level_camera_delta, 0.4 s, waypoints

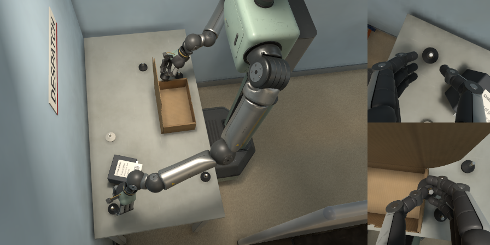R 5 1381 916, -50 85 -16, -35 -3 94, 5, tips 0 -9 143, 23 5 144, 0 14 147, -23 5 144. L -190 1429 262, -39 90 -21, -49 0 87, 41, tips 0 30 144, 23 -28 146, 0 -28 146, -23 -29 146. Base. Camera 2304, 6 91 42, 100 -7 0

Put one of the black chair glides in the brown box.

R518503382498488493495t500506497i500501500m500487495r500501500 L501502497500501500501t500500500i500500500m500500500r500500500 B500500500
